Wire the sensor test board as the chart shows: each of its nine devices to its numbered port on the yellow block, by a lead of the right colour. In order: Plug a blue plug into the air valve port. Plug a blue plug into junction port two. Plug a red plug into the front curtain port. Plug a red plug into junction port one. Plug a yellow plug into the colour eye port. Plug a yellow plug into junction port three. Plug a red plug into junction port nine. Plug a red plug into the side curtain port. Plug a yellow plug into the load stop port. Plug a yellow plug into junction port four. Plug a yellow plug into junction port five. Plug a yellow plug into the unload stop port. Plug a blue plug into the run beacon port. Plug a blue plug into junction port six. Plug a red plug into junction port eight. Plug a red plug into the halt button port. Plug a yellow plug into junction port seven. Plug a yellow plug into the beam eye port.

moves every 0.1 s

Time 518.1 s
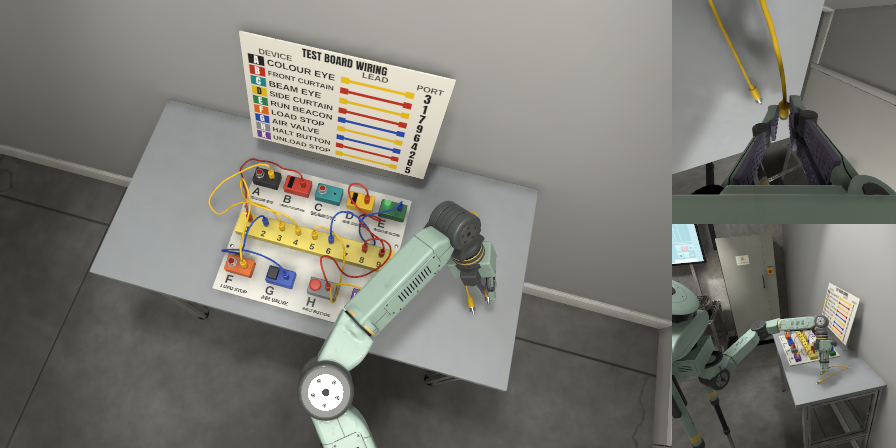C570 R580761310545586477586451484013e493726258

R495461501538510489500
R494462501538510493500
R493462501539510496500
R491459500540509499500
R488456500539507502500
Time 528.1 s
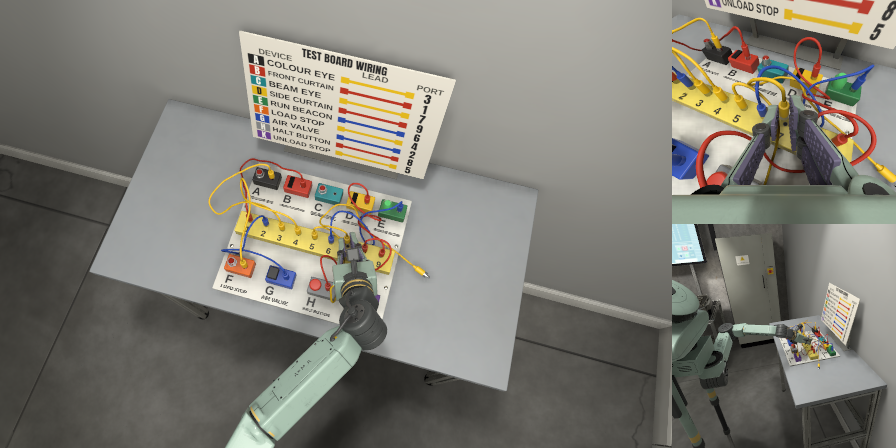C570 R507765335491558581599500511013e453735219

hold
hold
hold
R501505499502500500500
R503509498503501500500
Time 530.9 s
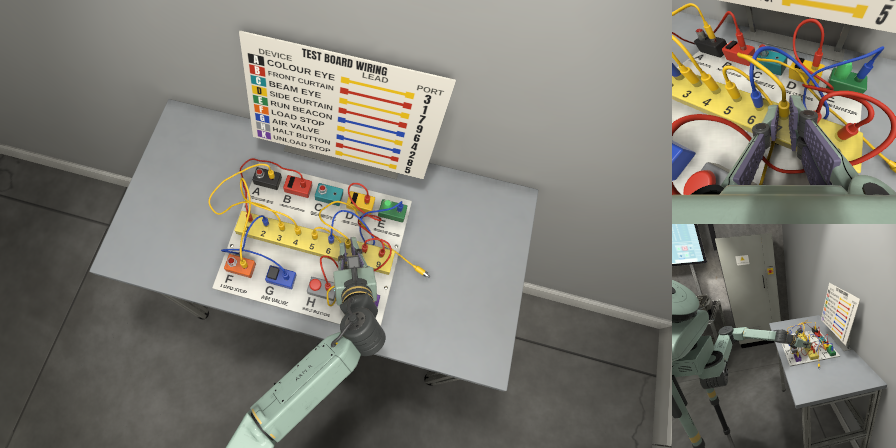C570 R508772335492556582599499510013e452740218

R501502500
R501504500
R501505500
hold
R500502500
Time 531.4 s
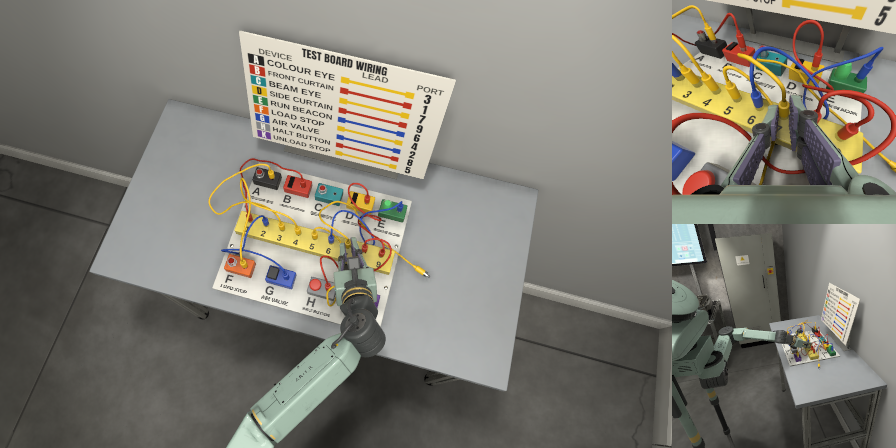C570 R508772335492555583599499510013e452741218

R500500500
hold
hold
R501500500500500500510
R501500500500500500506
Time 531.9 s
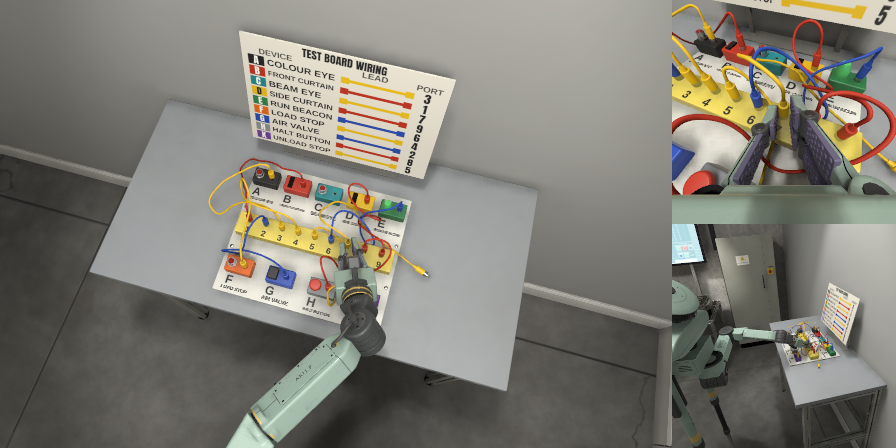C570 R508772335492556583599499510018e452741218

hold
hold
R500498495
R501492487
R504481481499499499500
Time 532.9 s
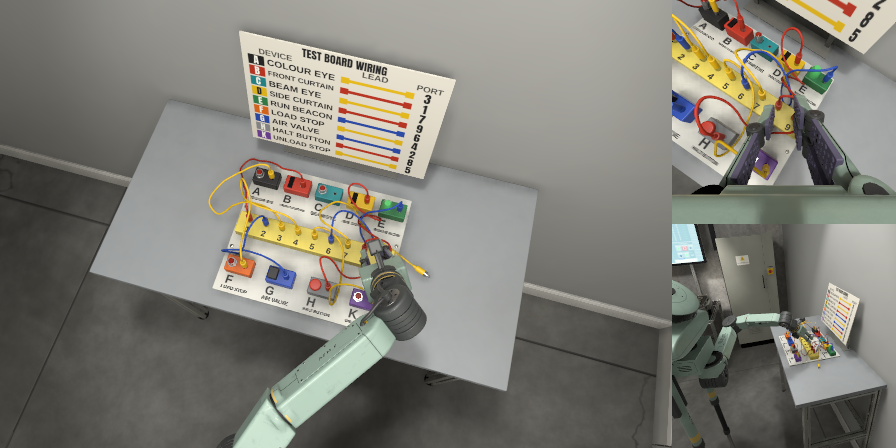C570 R523752327490580559594488532024e461722227

R550494509470478487500
R551503508470476489500
R545517506471477493500
R539532502472477495500
R528540499476480498500
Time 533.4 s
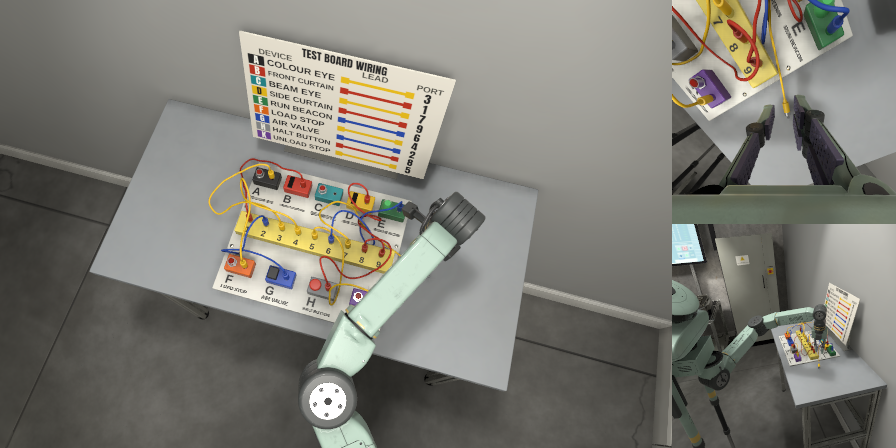C570 R548761329490599502569506572024e496718257

R517540497482485500500
R509534496489490500500e516513510
R505525497495495500500e504506502
R502515498e499503501
R501507499
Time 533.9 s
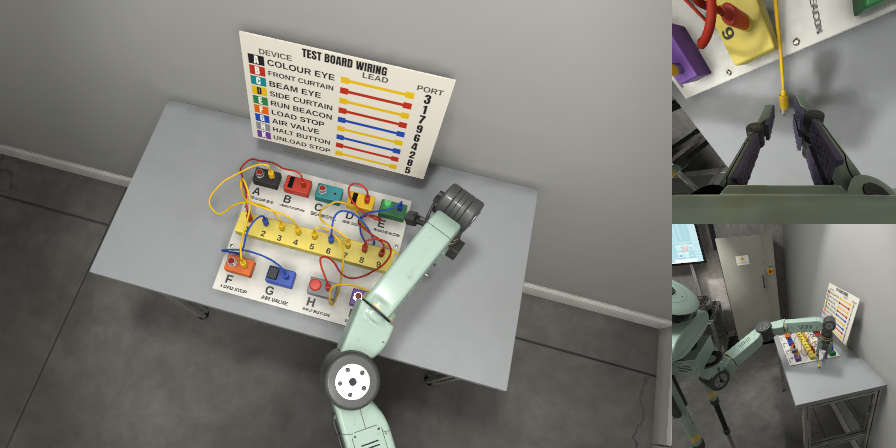C570 R552775328490598485560518578024e506725263

hold
hold
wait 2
R500505499501499501500
R500511498502497502500
R499515498502497503500
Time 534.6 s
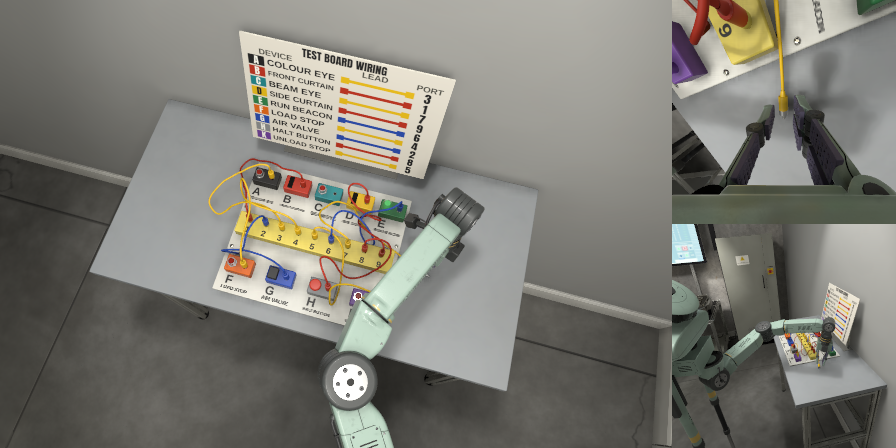C570 R552777327489599487558517580024e505726263

R498515498502498503500
R498513499
R499511499
R499506499
hold
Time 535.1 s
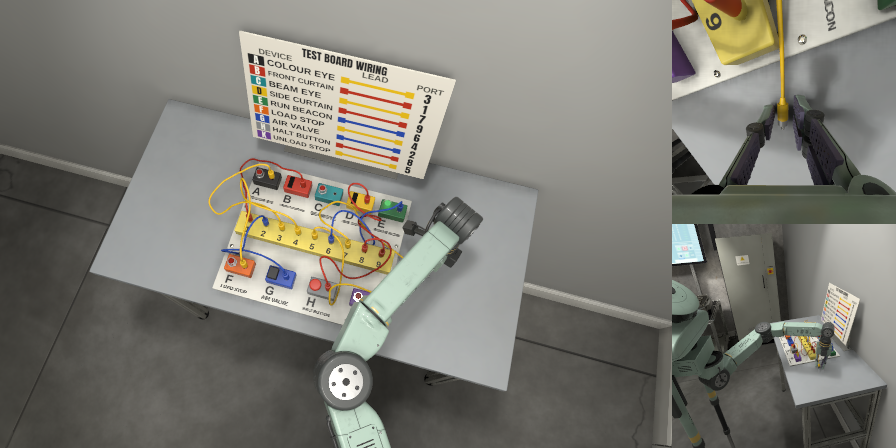C570 R551783327487598489556517581024e503728263

R500502500500500500496
hold
hold
hold
R500501499499500500488
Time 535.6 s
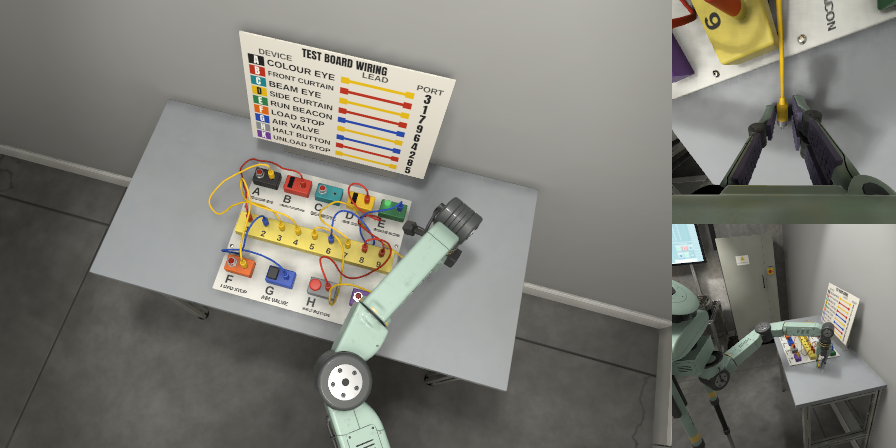C570 R551783327487599489556516581021e503728263

hold
hold
hold
hold
R500500500500500500494
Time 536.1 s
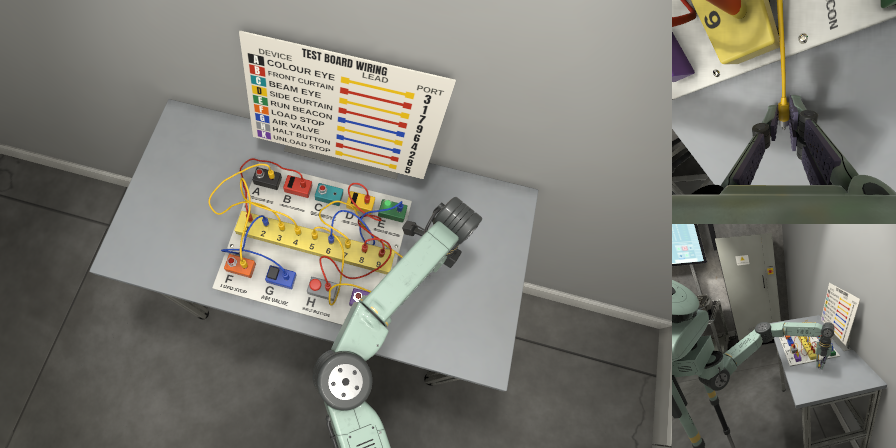C570 R551784326487598488556517581013e503728263

hold
hold
R506495496
R515491491501499499500
R527492485504495495500
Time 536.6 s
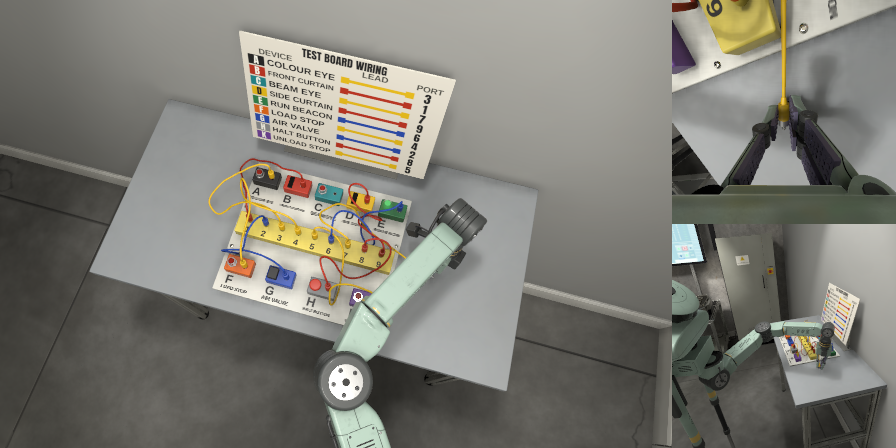C570 R554782325488599489555516582013e503727263

R536497480507492490500
R537500479507492489500
R531503482504493491500
R522506488502496494500
R511508494
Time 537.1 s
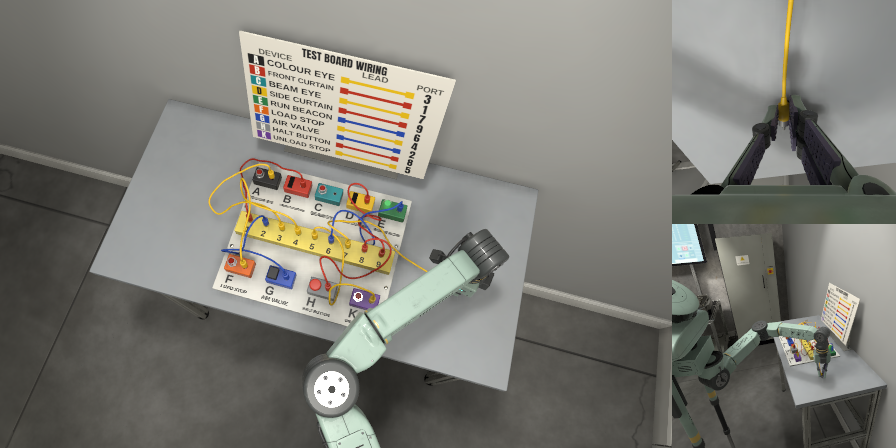C570 R571782315504600498546500589013e498727261

R503505497
R501502499500500500511
hold
hold
hold
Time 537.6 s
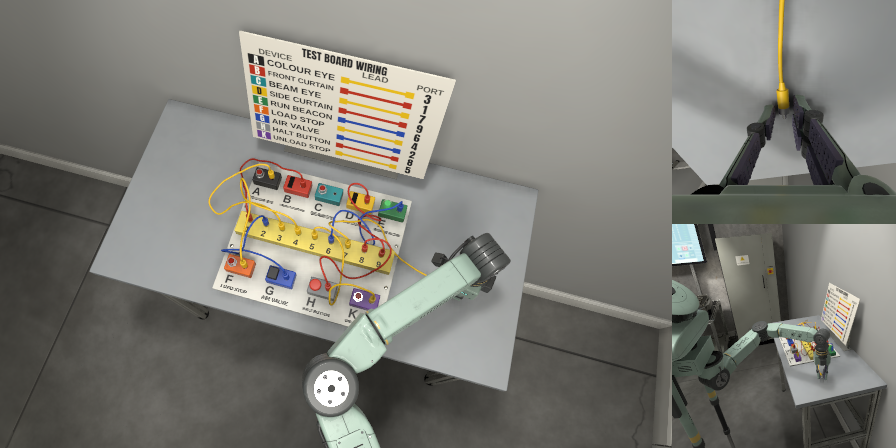C570 R572784314504600498546500589024e498728261

R500498500
R500490500
R500480500
R500477500
R500480500
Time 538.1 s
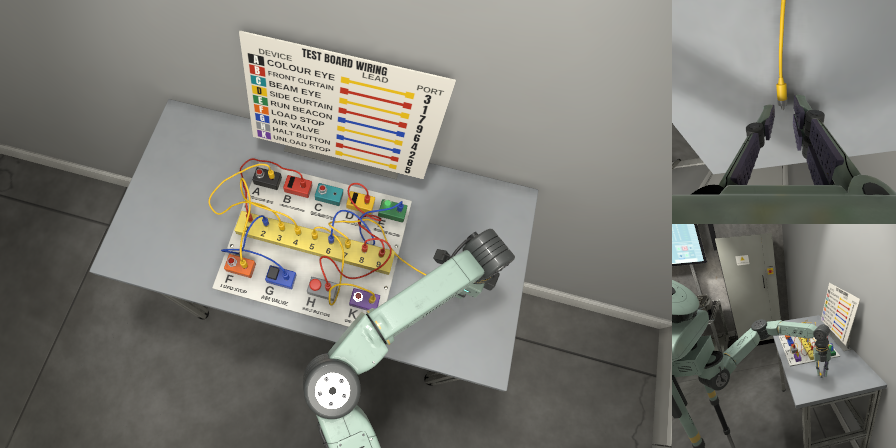C570 R572776314504600498546500589024e498724260

R500489500
hold
hold
R498498499499502484500
R496496498499504469500
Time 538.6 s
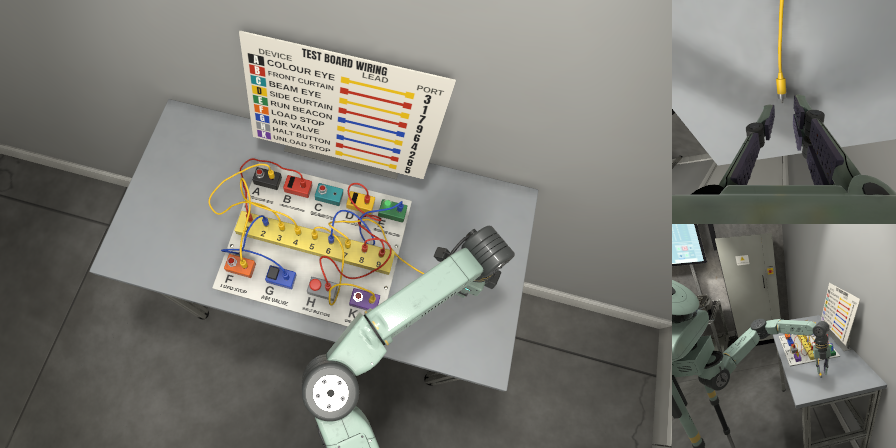C570 R572773314514599497547496588024e494725259

R493496497500505463500
R494498497501505463500e454561476
R492504497501503472500e467555480
R491508497501502484500
R495506497500501493500
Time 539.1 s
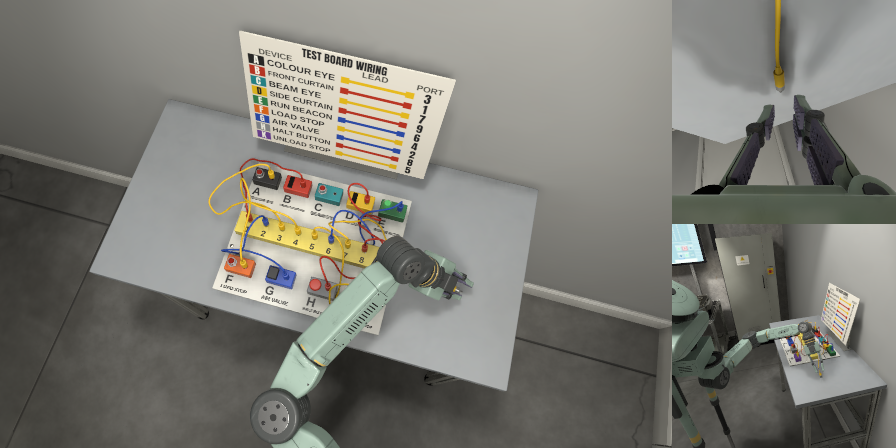C570 R568774312562578496544470585024e474751248

hold
R500501500500500500500
hold
R499500500
R496497501500499500500
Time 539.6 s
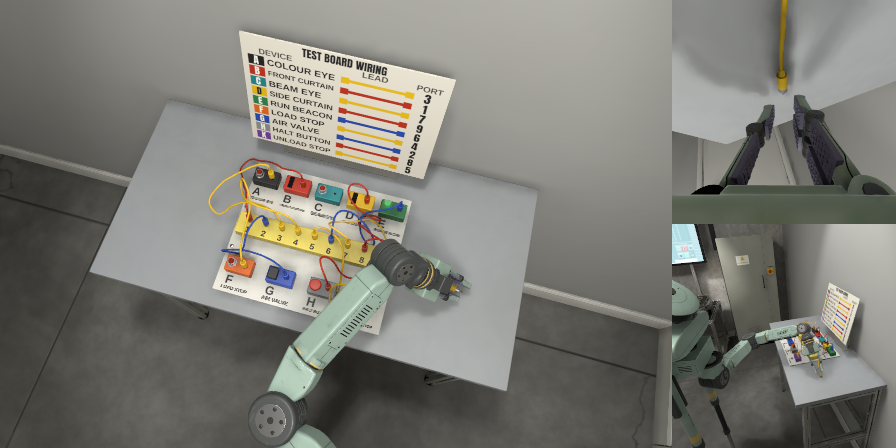C570 R567775312564577496543469585024e473752248

R492495502500497501500
R491499502501497501500
R493504502501497501500
R496504502
hold
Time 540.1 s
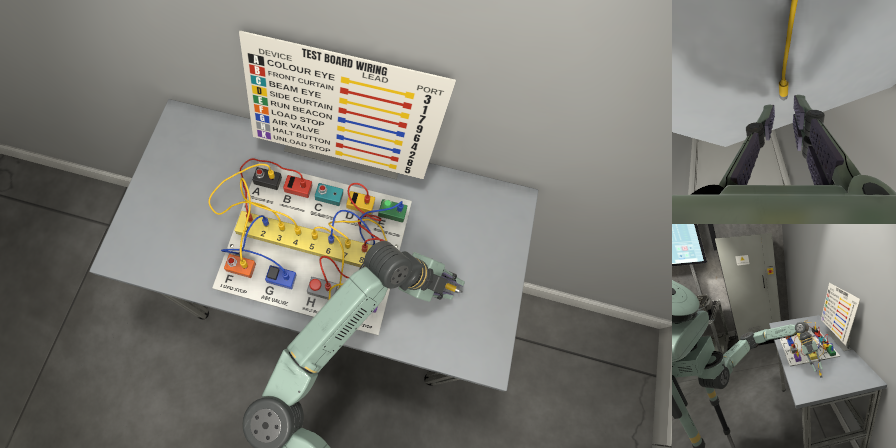C570 R564775313563578499540469586024e471752246

hold
hold
R500506501
R501512503
R502515505
R502514504
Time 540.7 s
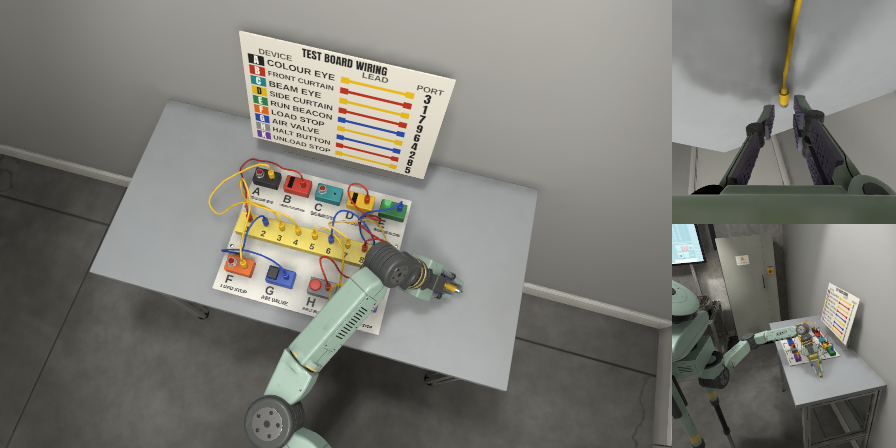C570 R564779315563578499540469586024e472754246

R501512503
R500510503
R500506502
hold
R500503501500500500496
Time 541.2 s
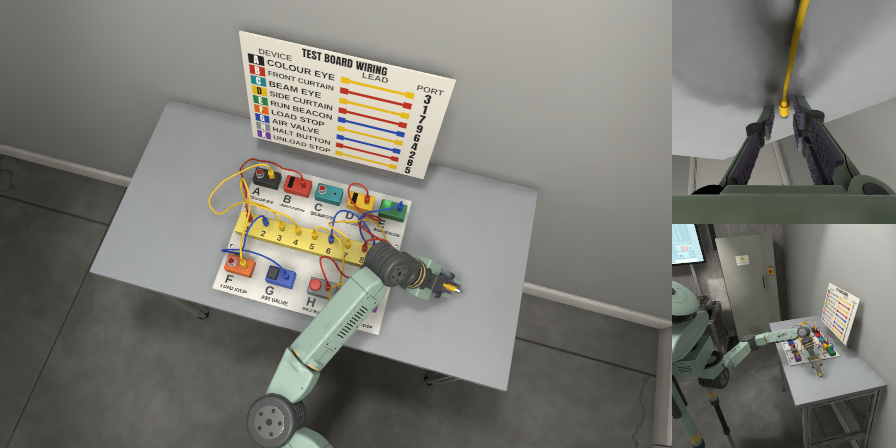C570 R564782315563578499540469586024e472755246

hold
hold
hold
R501502501500500500488
hold
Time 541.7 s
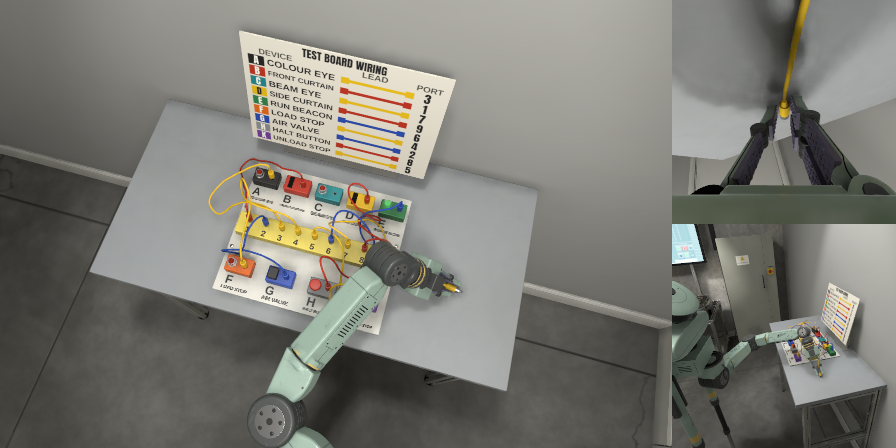C570 R564783316563578499540469586014e472756247

hold
R500501500
hold
R500501500500500500494
hold
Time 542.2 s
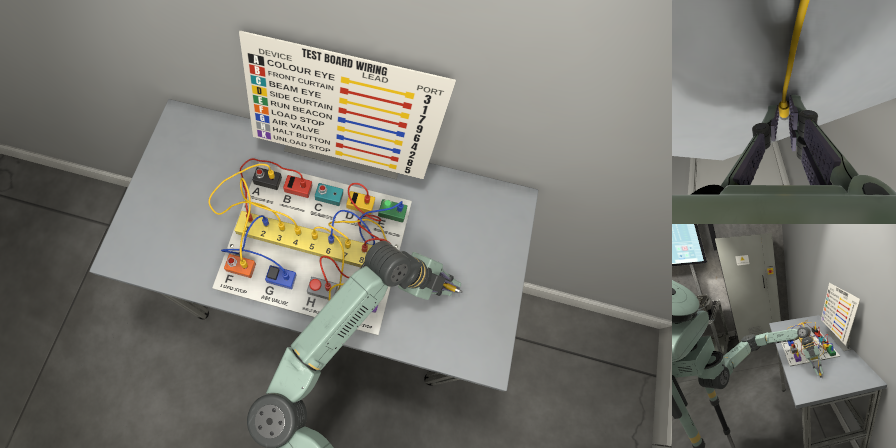C570 R564783316563578499540469586013e472756247

hold
R498490498
R495479497501500501500
R490467502506500504500
R485458509511501506500
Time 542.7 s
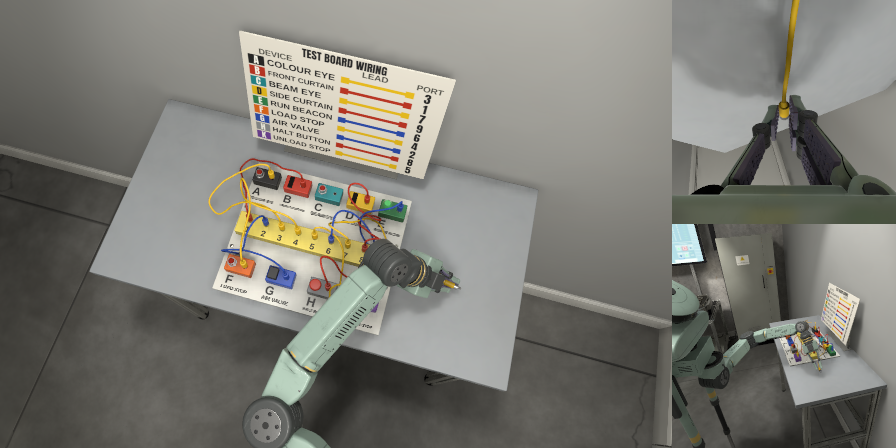C570 R561772316560580504541465584013e471750246

R480453516516503511500
R474452523520504515500
R467457530523505519500
R460466536525505522500
R455480541526506525500e500476493
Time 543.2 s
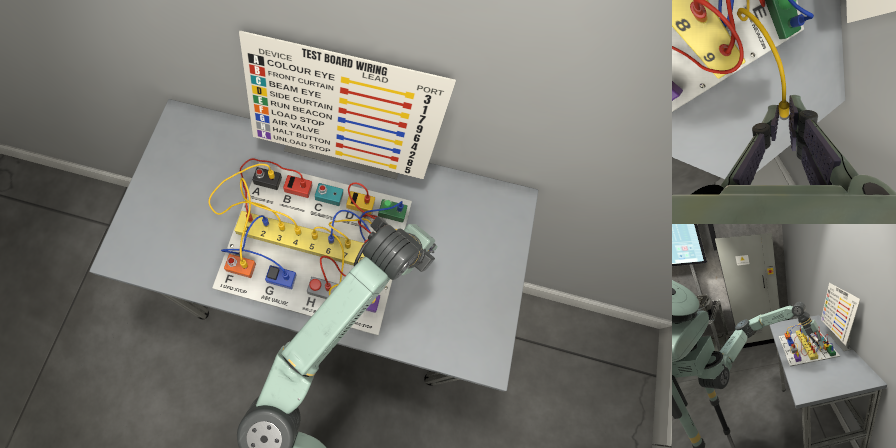C570 R544750332533588535562452562013e472729244

R452491543525506528500e499483493
R451498543523505530500
R450500544521505531500
R451500544518504531500
R453501542516503529500
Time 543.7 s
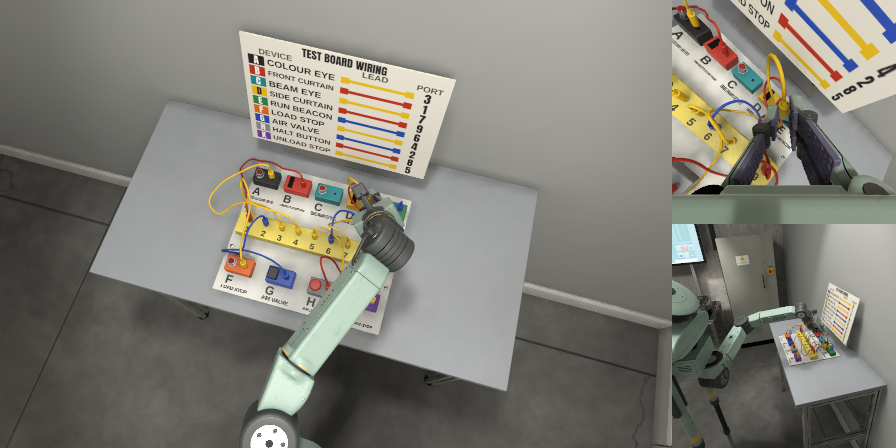C570 R517748356491575566589476539013e473721242

R454509540513502527500
R459519535510501523500
R473529524507500516500
R487534511504500510500
R495531504
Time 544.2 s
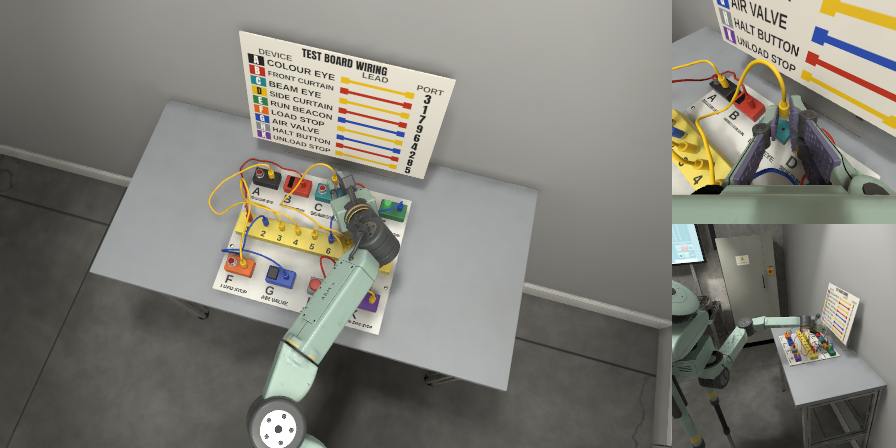C570 R502761369470559575593501536013e475725245

R499524501
R500514499
R500505499500500500500
hold
hold
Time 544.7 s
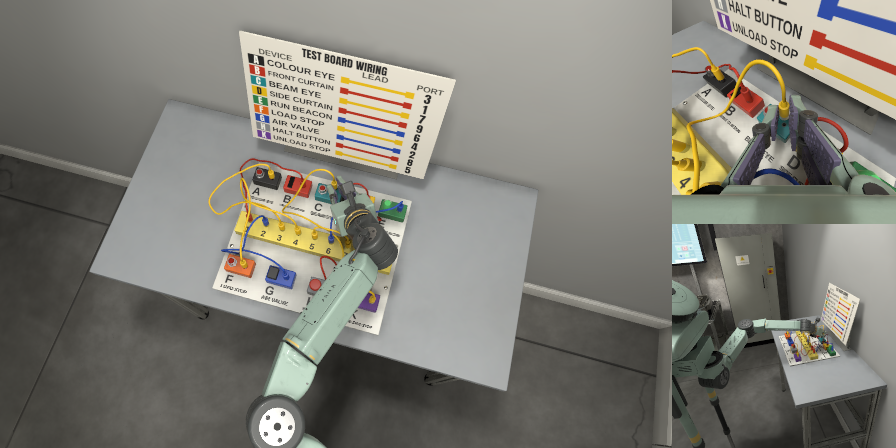C570 R502766369470559575593501536013e474728245

hold
hold
R500501500
R501504498
R501508497501500501500
R500509498
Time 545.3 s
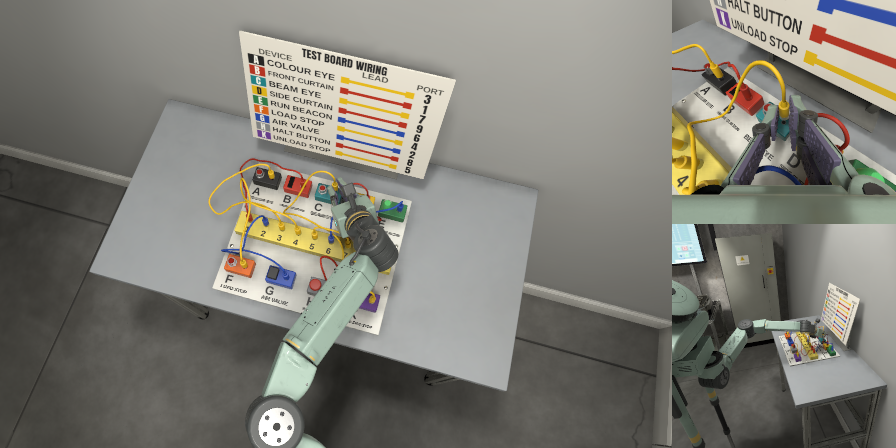C570 R502767369470558576593501536013e474729245

R500509499
R501507500
R501506500
R500505500
hold
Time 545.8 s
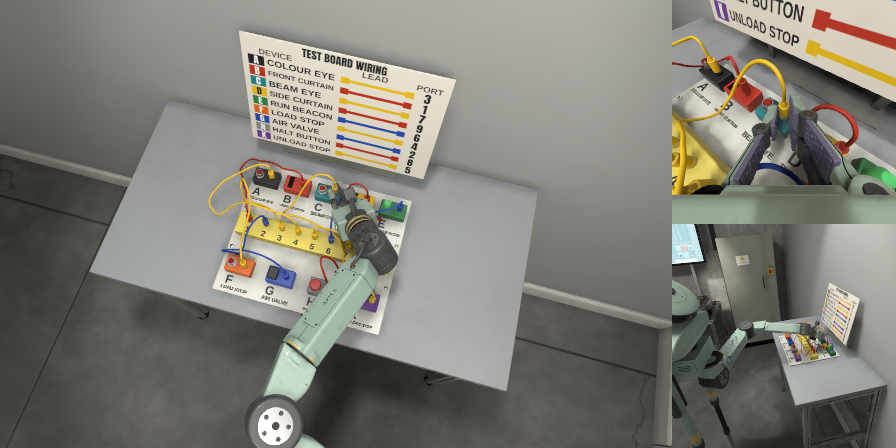C570 R502770369470557576593501536013e473730245

hold
R500506500
R500509500
R500512500499500500500
R500514501
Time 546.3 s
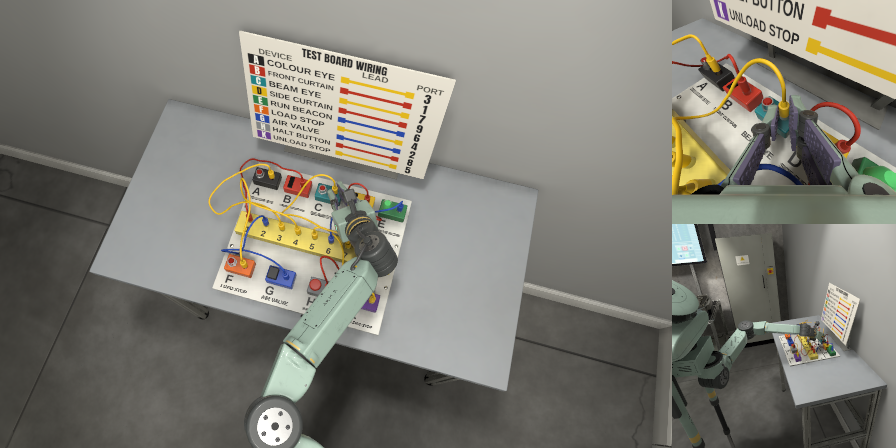C570 R502771368469556577593501536013e473731245

R500514501
R500511501
R500506500
R500503500
R500501500
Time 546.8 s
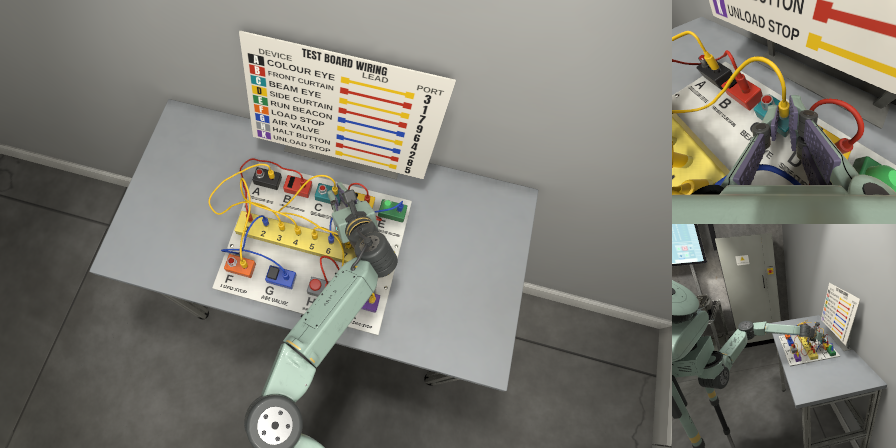C570 R502772368470557576593502536013e473732245

R500499500
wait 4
R500498500
hold
hold
R500498500501500500510
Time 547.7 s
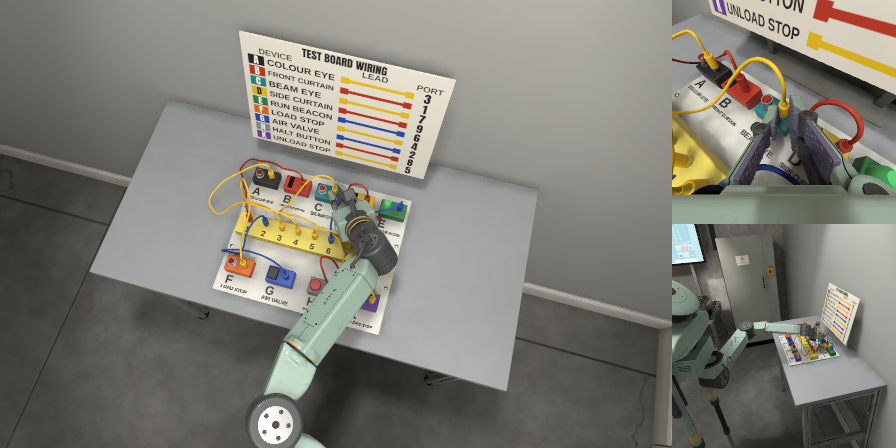C570 R502772368470558576593502536013e473731245

R500498500501500500506
hold
hold
R502498496
R505491488
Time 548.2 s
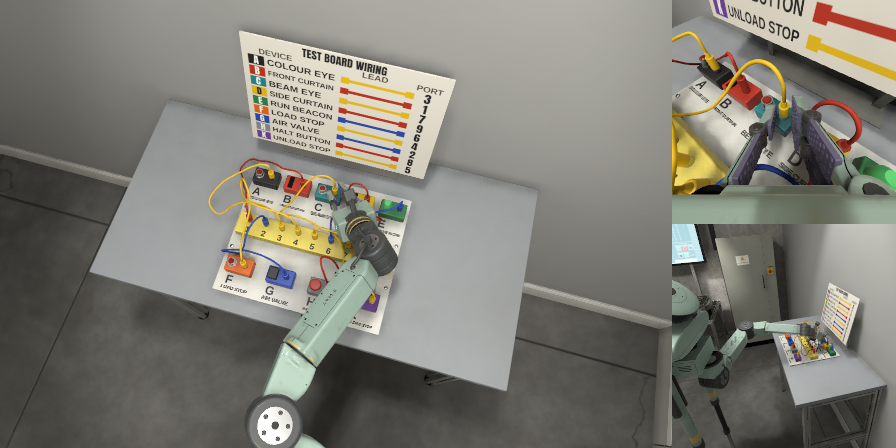C570 R502771368470558576593501536019e473731245

R508481481
R509471477e495478487
R508459476499504500540
R505450477499510499540
R495453472498515498540
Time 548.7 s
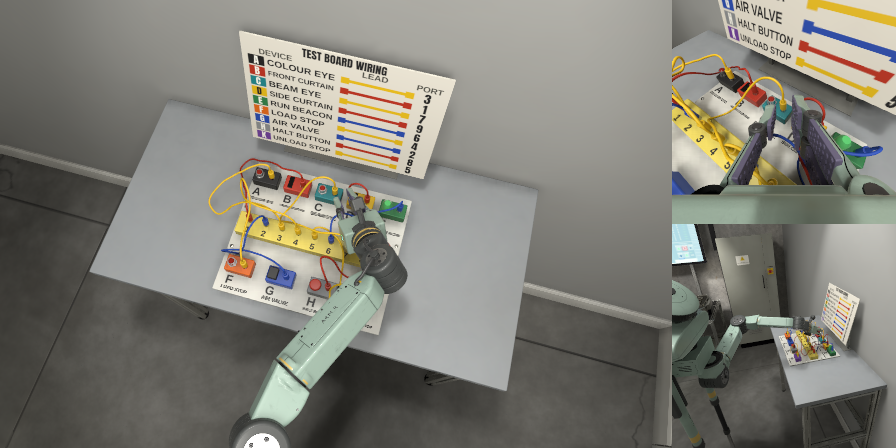C570 R506753356476558578596501529023e468720235

R481466462498520498540
R470480454499523497540
R464491450500526497532
R463496450502528497500
R464497451503528496500
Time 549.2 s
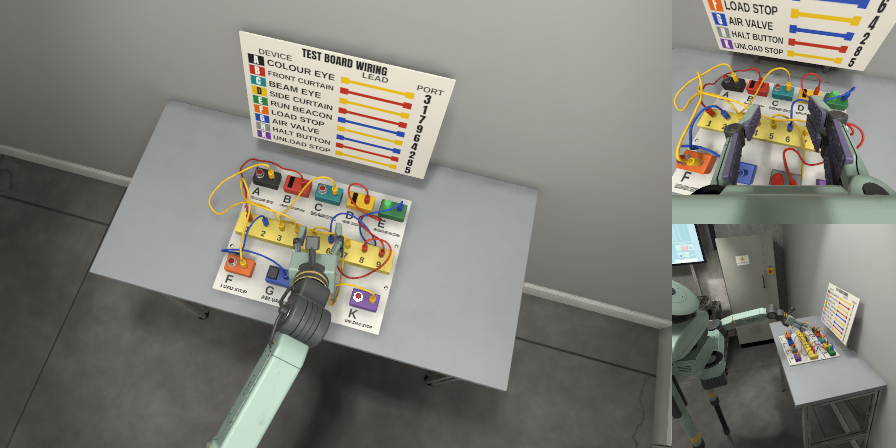C570 R491742331513559580599497485064e448728201

R464497451505528496500
R463498450506529496500
R463505451507528495500
R466518455508526495500
R471533463508524496500
